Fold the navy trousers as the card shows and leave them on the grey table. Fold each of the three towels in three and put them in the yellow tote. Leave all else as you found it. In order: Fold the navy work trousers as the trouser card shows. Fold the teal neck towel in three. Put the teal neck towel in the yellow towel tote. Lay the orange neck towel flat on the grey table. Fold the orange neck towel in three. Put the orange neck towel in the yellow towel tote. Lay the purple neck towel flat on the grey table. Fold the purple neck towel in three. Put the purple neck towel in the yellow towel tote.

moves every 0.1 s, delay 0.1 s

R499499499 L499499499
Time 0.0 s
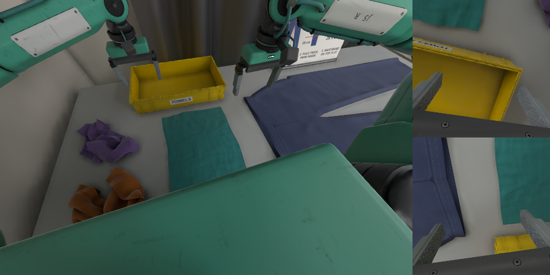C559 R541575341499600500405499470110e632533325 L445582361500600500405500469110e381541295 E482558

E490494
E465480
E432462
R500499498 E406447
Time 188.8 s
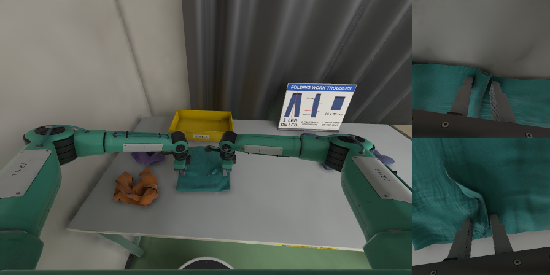C542 R528656357499600500506500600026e611580320 L474657356499600500506500600027e395571320 E500542

R500499509 L501499509
R500499509 L501499509501500500497
R500500509 L500499509
R501500509 L500499509500500499503
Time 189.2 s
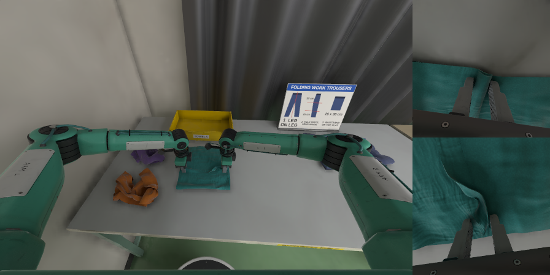C542 R529656361499600500506500600026e609580321 L474657361499600500506500600024e396572320 E500542

R501499509 L500499509
R501499509 L501499509e507497504
R501499509 L501499509e509498505
R501499509 L501499509
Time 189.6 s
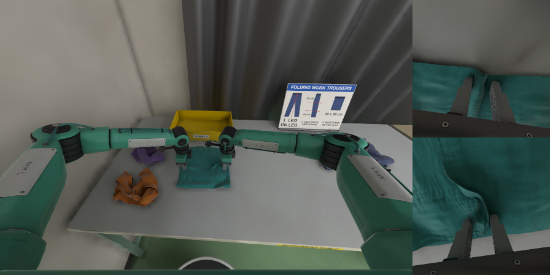C542 R529656366499600500506500600026e608580321 L474657365500600500506500600026e398571321 E500542

R500499509 L500499509
R500496508 L500496508
R500491507 L500490507
R501485509 L501484509
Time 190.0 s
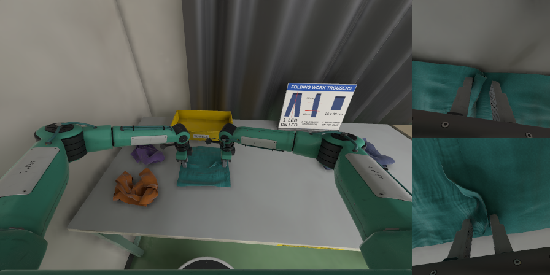C542 R529655369500600500506500600026e606579322 L474655369500600500506500600026e399570322 E500542

R501482512 L501480512500499500500
R501481515501500499508 L500480516500499500508
R502483517 L500482519
R502485519500500500506 L500485521500500500506
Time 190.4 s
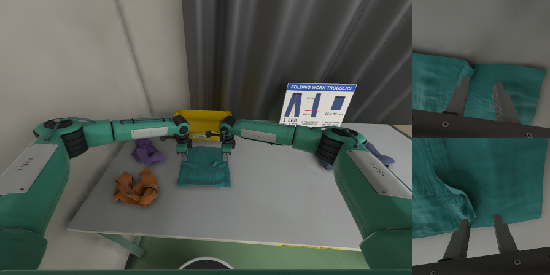C542 R530647376500600500506500600034e605575324 L475647376500600500505500600034e401567323 E500542

R502486522 L499487523
R502489521500500500504 L499489522501500500504e515496507
R502492518 L499492519
R501495511 L499495513
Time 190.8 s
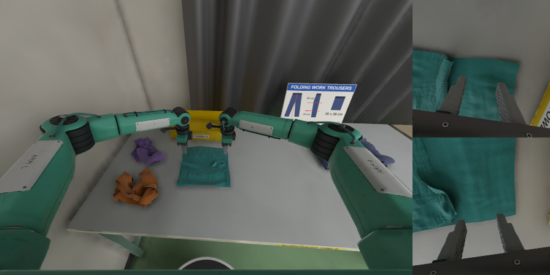C542 R530643385500600500506500600044e600573325 L474643385500600500505500600044e406566325 E500542

R500497504 L500498505
R500499500
hold
hold
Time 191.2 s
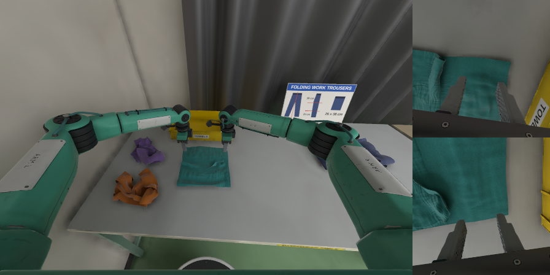C542 R530642386500600500506500600044e600573326 L474643387500600500505500600044e407566326 E500542

R499499495 L500499495
R498500491500500500496 L499499490500500500497
R497501485 L499500483
R496502481 L499502478500500500497
